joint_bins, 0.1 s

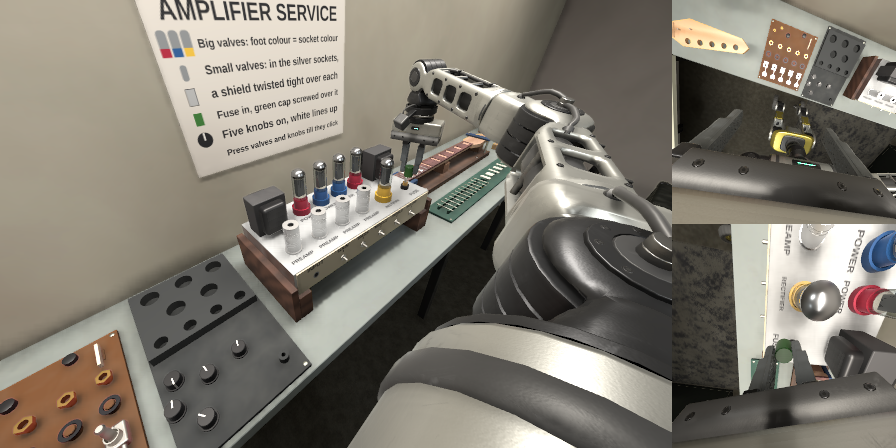R joints 95 79 -86 53 86 -98 -130, 371 -653 200, 0 1 -100, 97 24 0, 22. L joints 165 9 -145 56 162 -115 26, 373 155 578, 0 0 -100, 0 -100 0, 110. Torso joints 485. Base. Head -48 38. Camera 98 -64 497, 53 -59 -61, -74 -67 0

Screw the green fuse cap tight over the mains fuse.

126 122 128 115 128 132 118 1 128 128 128 128 128 128 128 255 128 128 128 128 128 128
